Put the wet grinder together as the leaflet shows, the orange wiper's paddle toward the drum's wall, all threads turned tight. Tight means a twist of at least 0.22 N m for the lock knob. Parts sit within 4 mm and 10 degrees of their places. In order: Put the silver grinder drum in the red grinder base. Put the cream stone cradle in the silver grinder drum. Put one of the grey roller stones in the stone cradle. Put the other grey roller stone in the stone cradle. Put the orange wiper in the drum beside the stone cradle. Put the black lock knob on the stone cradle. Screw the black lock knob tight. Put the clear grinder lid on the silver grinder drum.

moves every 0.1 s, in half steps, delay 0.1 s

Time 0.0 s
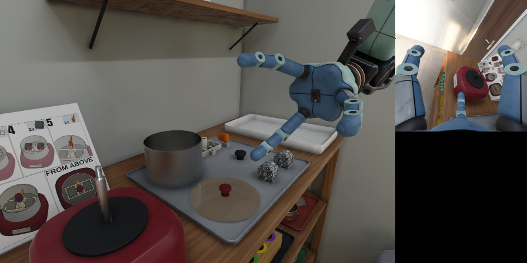C519 R526519317419518444444507583142t500418647i571541647m429541647e570441296

hold
B504497500
B512490500
B523482500
B531476499
B532474499
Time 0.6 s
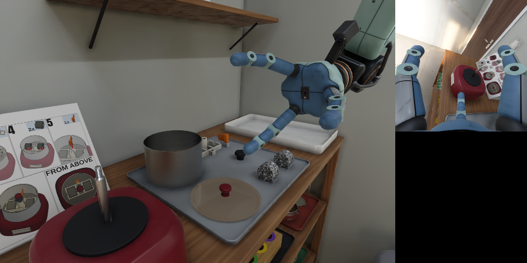C519 R523519327419518444444507583142t500418647i571541647m429541647e567441306

B528478500
B518486500
hold
hold
hold
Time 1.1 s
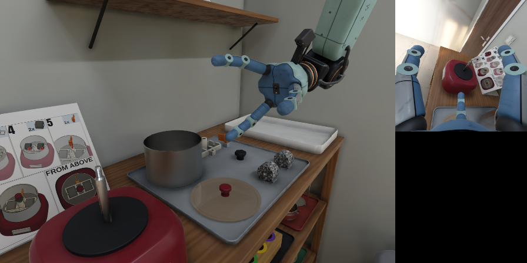C519 R519519337419518444444507583142t500418647i571541647m429541647e564441317

hold
hold
hold
hold
hold
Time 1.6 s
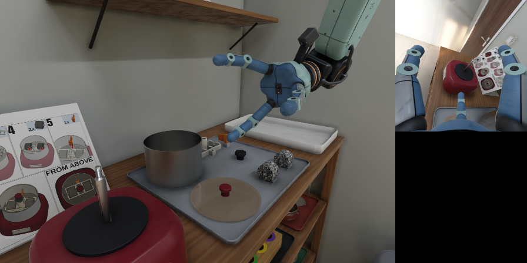C519 R519519337419518444444507583142t500418647i571541647m429541647e564441316

hold
Rt500499500
Rt500494497i506503497m494503497
Rt500484490i514508491m486508491
Rt500477484i521512485m479512485
Rt500479484i519511485m481511485
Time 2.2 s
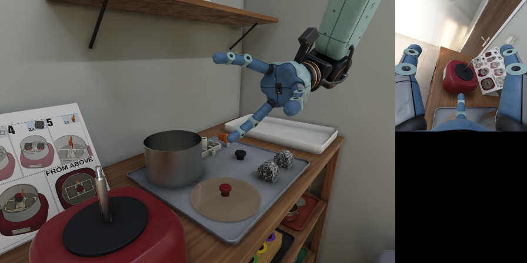C519 R519519337419518444444507583142t500407641i579545642m421545642e564441316

Rt500488489i513508489m487508489
hold
hold
hold
R489502521504500492500t500508507i492495505m508495505
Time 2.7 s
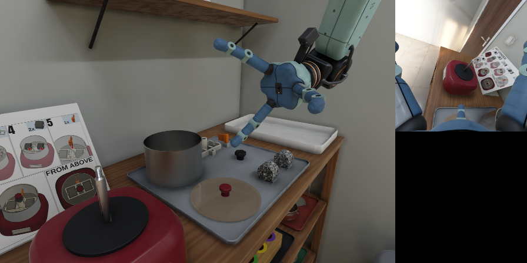C519 R519519337419518444444507583142t500392627i595555629m405555629e564441316

R478506541507502482500t500512510i489493508m511493508
R467512560509502472500t500512510i490494508m510494508
R461514572511504467500t500512509i490494508m510494508
R457516576512506465500t500511508i489494509m511494509
R456516578514508465500t500511507i487493509m513493509
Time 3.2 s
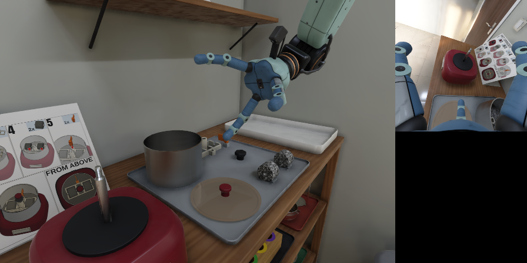C519 R512523351425539447447513584142t500407640i582547639m418547639e560442317

R457518576514508465500t500510505i487493506m513493506
R457518576514508465500t500509503i488493503m512493503
R457520576514508465500t500507501i496497501m504497501
R457522576514508465500t500505500i497498500m503498500
R457524574516510465500t500504500
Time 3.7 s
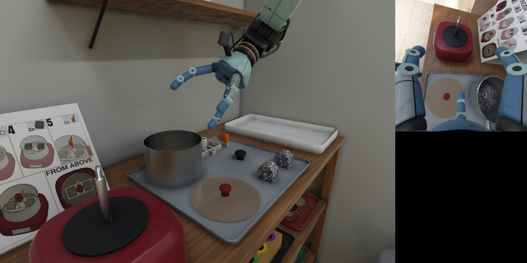C519 R501529372440568458457518589139t500422647i567539647m433539647e554446323

R455526574517510467500t500503502i486492503m514492503
R457528574517510467500t500498500i499500500m501500500
R457532574517512467500t500505501i494497501m506497501
R457534572518512467500t500501499i506503498m495503498
R459536570518510467500i504502499m496502499
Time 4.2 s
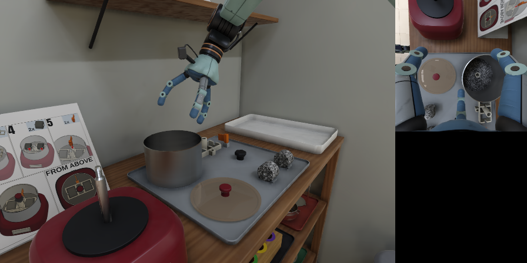C519 R491537393462589473471516594126t500426648i560535648m440535648e544457333

R459542568518510467500t500498499
R461548568521512469500
R465554562521512469500
R468560552521510471500
R478560535517510475500
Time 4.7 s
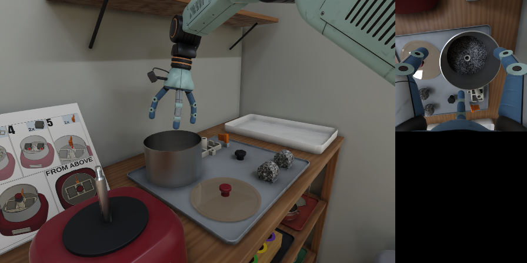C519 R481549411489599492483506598133t500425647i564537647m436537647e530476342

R489548519513508481500
R496528508510504490500
hold
hold
hold
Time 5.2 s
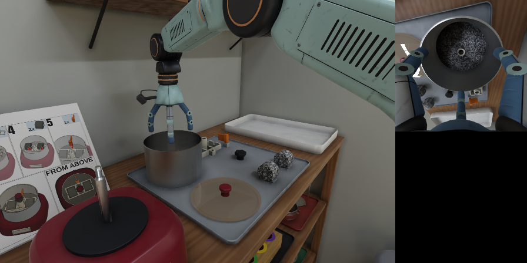C519 R479558415500600500488500599133t500425647i564537647m436537647e527481343

R504524502
R506548506
R504564506
R502564504
R500560500
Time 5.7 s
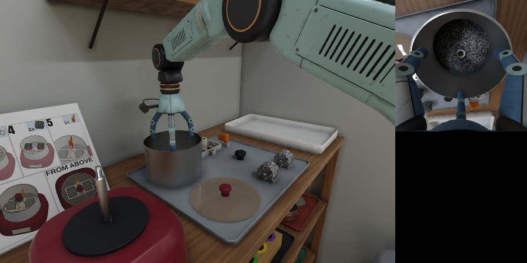C519 R480568416500600500488500599133t500425647i564537647m436537647e526484345

R500548500t500495500i505503500m495503500
R500530500t500483494i515509494m485509494
R500512500t500476487i525514485m475514485
Rt500472482i525515483m475515483
Rt500474482i525514482m475514482
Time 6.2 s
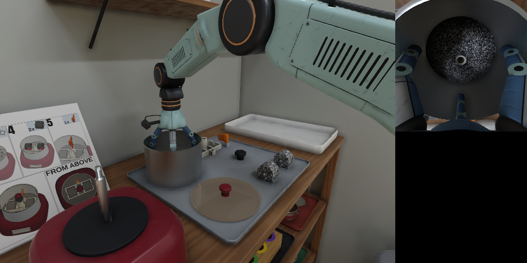C519 R480577416500600500488500599142t500415643i573542644m427542644e525487346

Rt500471478i528517477m472517477
Rt500467473i532521472m468521472
Rt500464469i535524466m465524466
Rt500460466i538527461m462527461
Rt500459463i541529454m459529454
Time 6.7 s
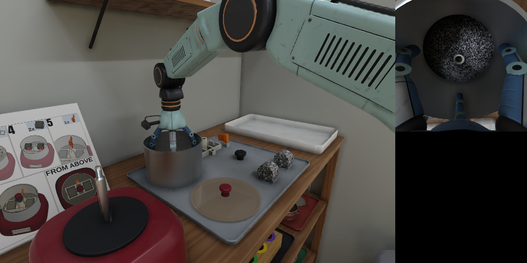C519 R480577416500600503488497599142t500414640i573537647m426537647e525485345

Rt500458461i544531447m457531447
Ri545533443m455533443
Rt500458461i545533442m455533442
hold
Rt500458460i545534442m456534442
Rt500459460i545534442
Ri545534442
Rt500458460i545534442
Ri545534442m456535443
Ri545535442
R502496500
R502476498t500458460m457535443
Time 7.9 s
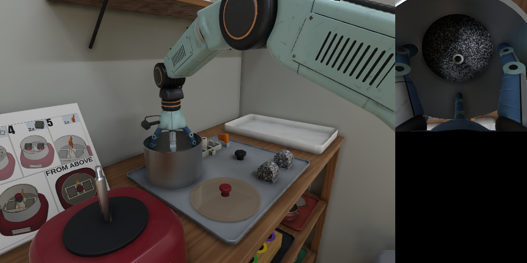C519 R480577416499600503488497599142t500412640i573537647m426536646e525485345

R502452496t500457459i544535442
R504426490m457536443
R509414478i544536442
R510408457498500500500t500458459
R509404440m457536443
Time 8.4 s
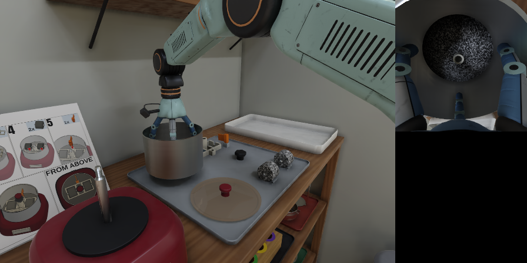C519 R481563413500600501488499599142t500412641i573538647m426537646e528475340

R507406426i544535442
R504414420t500457458i543535442m458536443
R502420416t500456458
R498424412i543535442m458536443
R494428410t500455457
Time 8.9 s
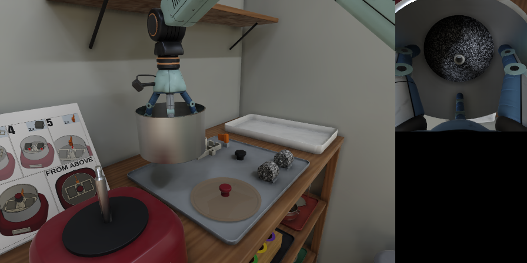C519 R482542393500600501488499599142t500414642i572541646m426539646e534455323

R492430408t500455457i544532442m458535442
R488432408
R484436407i544530443
R480440407t500453456
R476442407t500452456i544529443
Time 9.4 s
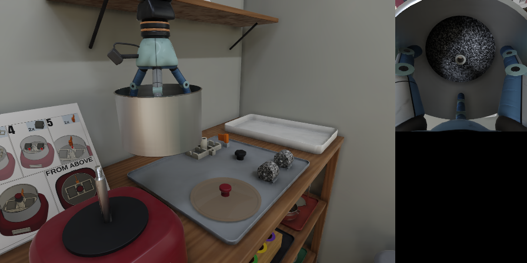C519 R478526368500600501488499599142t500417643i572544646m427542646e540443306

R472444407
R468448405t500452455
R466454405t500452455
R462464406
R458478404t500453455
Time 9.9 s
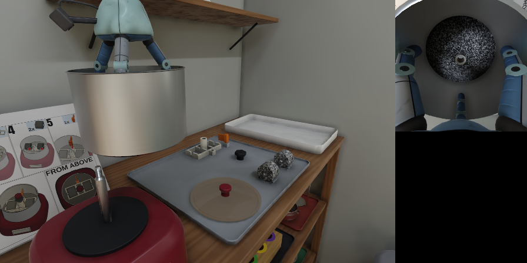C519 R469515343500600501488499599142t500415643i573544645m428542646e543439296

R458496414496500500500t500453455i544528443
R467518443t500453455
R481528473t500453455
R494516492t500454455
Rt500454456
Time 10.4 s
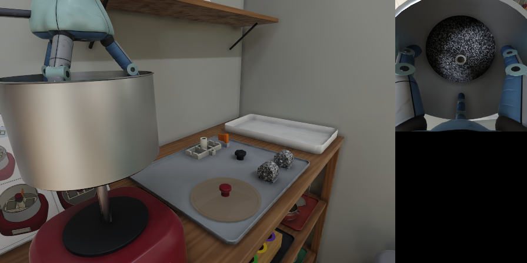C519 R460519327500600500488500599142t500415643i573544645m428542646e540440294

Rt500453456
hold
R500492500i544528444
Ri544527444
Rt500453456
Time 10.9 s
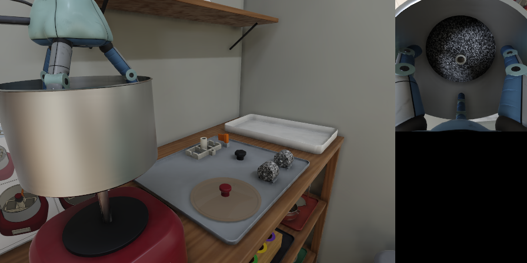C519 R460519327500600500488500599142t500416643i573544645m428542646e540440294

hold
Ri544527444
Rt500453456
hold
Ri544527444
Rt500454456
hold
Rt500453456i545527444
Rm456531443
Rt500453456
Rt500453456i544527444m455531442
Ri544527444
Rt500453456i544527444
Ri544527444
Ri544527444
Rt500454456
Ri544526444
Rt500453456
hold
Rt500453456
Rm454530442
hold
Rt500453456
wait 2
Rt500454456
hold
R500496502t500454456
R498508506i545526444
R498518506t500454456i545526444
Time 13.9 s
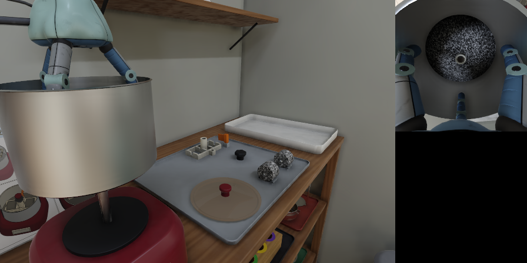C519 R460520327500600500488500599142t500415643i574543645m429542646e539440294

R498524502t500454456
R500526500t500454456i544527444
R502526500t500454456i544527444m454530442
R502528500t500454456
R500540498t500454456
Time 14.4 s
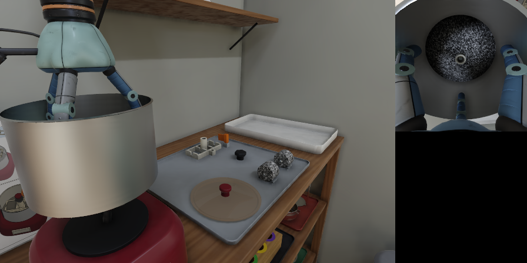C519 R460529328500600500488500599142t500415643i574543645m429542647e537442295

R500546498t500454456
R500552498t500454456i545526444
R500548500500500502500t500454456i545526444
R500536500t500454456i545526444m454529442
R500522498t500454456
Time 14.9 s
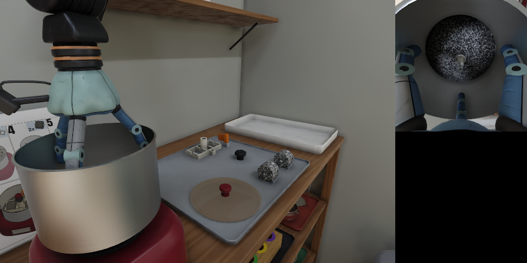C519 R460544328501600500488500599142t500415643i574543645m429542647e532444297

R500516498t500454456
R500510498t500454456
R500500500t500454456
Rt500454456
Rt500454456
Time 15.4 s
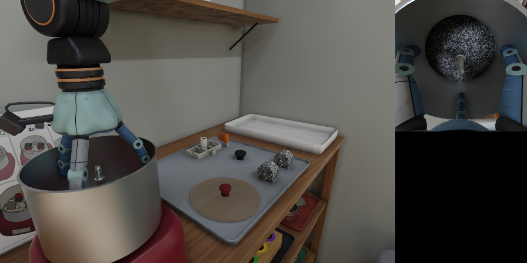C519 R460548328501600501488499599142t500414643i574542645m429542647e531445297

Rt500454456
hold
Rt500489496i507505494m492506493
Rt500500503i498499500m501499499
Rt500505504i496499501m504498500
Rt500511503i493496502m505497501
Rt500511504i481489506m517490505
Rt500523505i464479504m535479503
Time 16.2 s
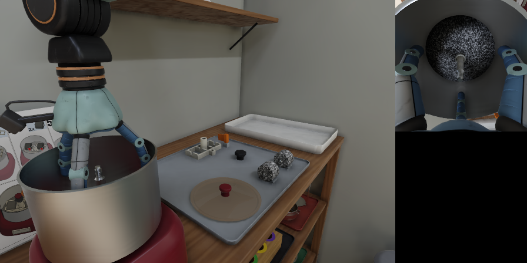C519 R460548328500600500488500599136t500422647i565538647m436537647e531445297

Rt500502500i501500499m498501499
Rt500508501i494497500m505497501
Rt500491497i518511496m481511497
hold
Rm489506497
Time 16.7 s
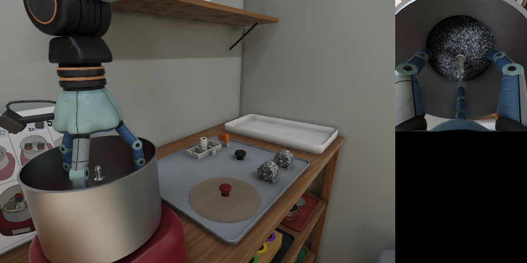C519 R460548328500600500488500599127t500426648i561535648m439535649e531445297

hold
hold
hold
R500470500t500513500i492495500m508496500
R500440500i490494500m510494500
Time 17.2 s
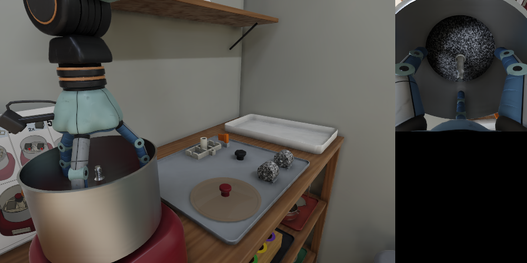C519 R460546328500600500488500599131t500427647i564537647m436537647e532444297

R502422498502496500500t500511500i490494500m510495500
R506418502502492498500t500505500i490494500m509495500
R517430521504480498500t500503500i490494500m510494500
R528450541506468496500t500504500i490494500m509494500
R535468554506464494500t500506500i490494500m509494500
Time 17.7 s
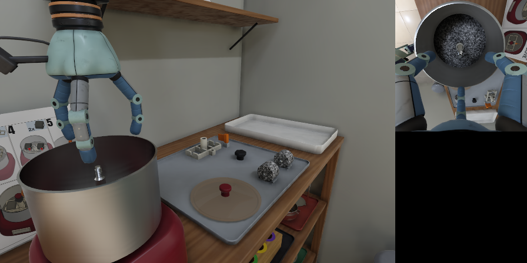C519 R463527332501600503474497596098t500440647i547527647m452528647e539440295

R535484562506464494500t500508500i490494500m510494500
R535494566506462494500t500508500i490494500m510494500
R535498566508462494500t500508500i490494500m510494500
R537502566508462494500t500508500i491495500m510494500
R537506566506464492500t500511500i495497500m505497500
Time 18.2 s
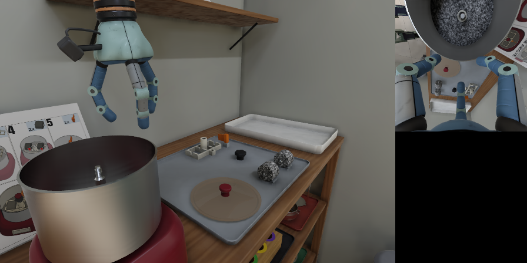C519 R473525350504600509442495581068t500452647i533519647m466519647e542440298

R535508568506464492500t500512500i496498500m505498500
R533510569506462492500t500505500i498499500m502499500
R531510567506462492500t500508498i488493496m513493496
R531512569506464490500t500505500i499500500m501499500
R531514571506464490500t500510498i492495497m509495497
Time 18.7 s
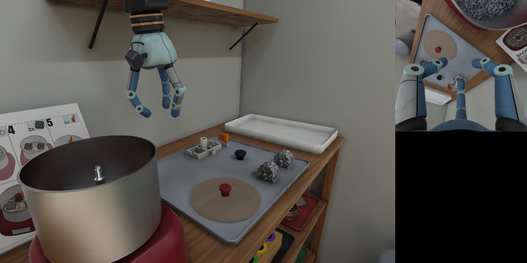C519 R483528369508599515417498556044t500465646i524514645m476514645e541442304

R529516571506464490500t500501500i505503501m495503501
R529516569506464490500
R527518571505464488500t500497501i506503502
R525518573505464488500
R525520573503464488500
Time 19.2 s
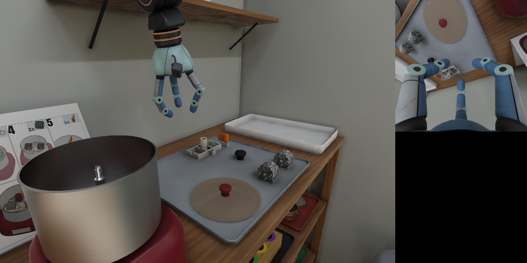C519 R491532388512597522403506525051t500466646i529517646m471517646e539446312

R525522573503464488500
R523524575503464488500
R521524575503464486500
R521524575503464486500
R519526575503464486500
